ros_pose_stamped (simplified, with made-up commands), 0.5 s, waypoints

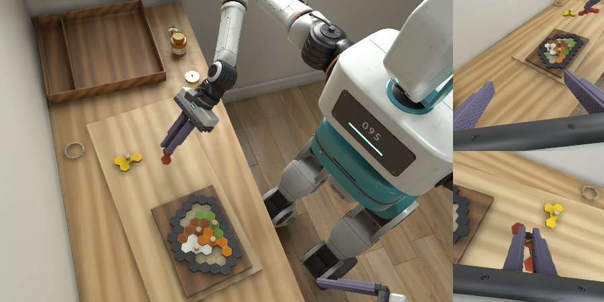R 438 -361 99, 67 0 -74, -1 -100 0, 13. L 449 207 239, 45 -66 -60, -84 -54 -4, 128. Base. Camera 714 142 1083, -36 -35 -87, -79 60 8
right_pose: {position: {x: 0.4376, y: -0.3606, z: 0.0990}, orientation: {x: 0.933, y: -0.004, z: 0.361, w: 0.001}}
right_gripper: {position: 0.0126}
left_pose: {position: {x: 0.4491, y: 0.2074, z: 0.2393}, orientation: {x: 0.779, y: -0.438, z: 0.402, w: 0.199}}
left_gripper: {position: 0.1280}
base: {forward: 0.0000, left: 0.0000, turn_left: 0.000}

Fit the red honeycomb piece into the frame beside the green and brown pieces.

right_pose: {position: {x: 0.4898, y: -0.2591, z: 0.1062}, orientation: {x: 0.921, y: -0.140, z: 0.359, w: 0.054}}
right_gripper: {position: 0.0000}
left_pose: {position: {x: 0.4492, y: 0.2076, z: 0.2392}, orientation: {x: 0.779, y: -0.438, z: 0.402, w: 0.199}}
base: {forward: -0.0002, left: 0.0000, turn_left: 0.000}
